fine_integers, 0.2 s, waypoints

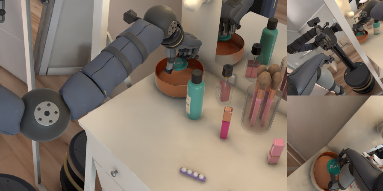R 710 -335 68, 0 0 -100, 98 20 0, 30, tips 16 17 107, 16 79 108, 6 45 62, -10 42 56, -22 42 51. L 436 -72 256, 0 0 -100, -100 0 0, 96, tips 15 12 123, 21 -106 124, 4 -106 125, -13 -107 122, -28 -104 102. Camera 198 -807 623, 45 56 -69, 74 -67 -6
70987,-33521,6835,19858,24329,-6,3043,1623,1657,10746,1597,7901,10811,602,4498,6246,-1044,4214,5619,-2176,4227,5118,43550,-7241,25621,22230,-22195,-9,9600,1506,1198,12309,2109,-10569,12422,398,-10623,12529,-1254,-10686,12156,-2816,-10440,10221

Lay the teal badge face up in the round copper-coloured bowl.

71418,-33437,5910,19868,24316,12,1501,1590,2286,10569,1700,7092,10610,604,4502,6241,-1065,4233,5587,-2092,4154,5094,43532,-7230,25641,22231,-22188,-1,9600,1506,1198,12309,2109,-10568,12423,398,-10623,12529,-1254,-10686,12156,-2816,-10439,10221
